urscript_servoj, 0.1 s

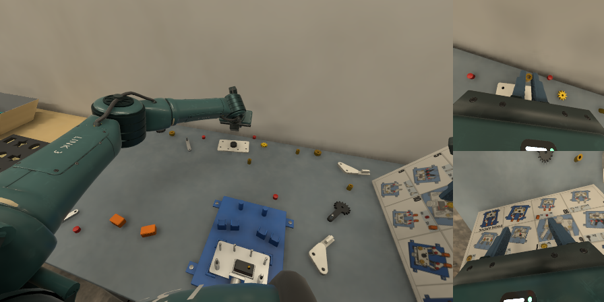R joints 91 69 -82 105 -87 99 -53, 428 -351 168, -1 0 -100, 100 0 -1, 77. L joints 86 19 -102 56 -126 50 62, 739 170 86, 69 9 -72, 12 -99 -2, 13. Torso joints 350. Base. Head 17 40. Camera 111 25 488, 73 22 -64, 29 -96 0
servoj([1.5933, 1.2072, -1.4348, 1.8377, -1.5131, 1.7245, -0.9331]) # right
rq_move(75) # right
servoj([1.5001, 0.3288, -1.7721, 0.9735, -2.1947, 0.8717, 1.0812]) # left
rq_move(226) # left
set_torso([0.350])
set_base([0.000, 0.000, 0.0000])
set_head([0.2962, 0.7009])

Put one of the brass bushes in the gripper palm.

servoj([1.5795, 0.3589, -1.7759, 1.0882, -2.0625, 1.0058, 0.8438]) # left
rq_move(255) # left
set_base([0.000, 0.000, -0.0001])
set_head([0.2935, 0.7009])
